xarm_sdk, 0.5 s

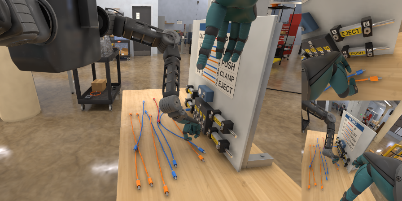R 512 -244 513, -17 7 -98, 39 92 0, 96, tips 15 -12 123, 21 106 124, 4 106 125, -13 107 122. L 500 137 65, 17 -19 -97, -66 -75 3, 9, tips 17 -30 107, 18 -65 107, 6 -43 74, -10 -40 66. Base. Camera 478 -629 575, -22 90 -38, 97 24 0
right.set_servo_cartesian([511.7, -243.5, 513.4, -179.9, -10.4, 157.1])
right.set_gripper_position(850)
right.move_thumb(15.0, -12.1, 123.1)
right.move_index(21.1, 105.7, 124.2)
right.move_middle(4.0, 106.3, 125.3)
right.move_ring(-12.5, 106.7, 121.6)
left.set_servo_cartesian([500.5, 137.0, 64.5, 178.1, -14.9, -40.8])
left.set_gripper_position(82)
left.move_thumb(17.3, -29.8, 106.6)
left.move_index(17.5, -64.7, 107.4)
left.move_middle(6.5, -43.4, 74.3)
left.move_ring(-10.0, -39.8, 66.4)
base.move(0.0, 0.0, 0.0)

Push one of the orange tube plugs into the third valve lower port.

right.set_servo_cartesian([511.8, -243.3, 513.2, -179.9, -10.4, 157.1])
right.move_thumb(14.9, -12.0, 123.1)
left.set_servo_cartesian([522.8, 111.9, 32.8, 179.7, -12.9, -47.4])
left.set_gripper_position(86)
left.move_thumb(17.0, -29.6, 106.6)
left.move_index(17.2, -64.4, 107.3)
left.move_middle(6.4, -43.8, 74.1)
left.move_ring(-10.0, -39.9, 66.3)
base.move(0.1, 0.0, 0.0)
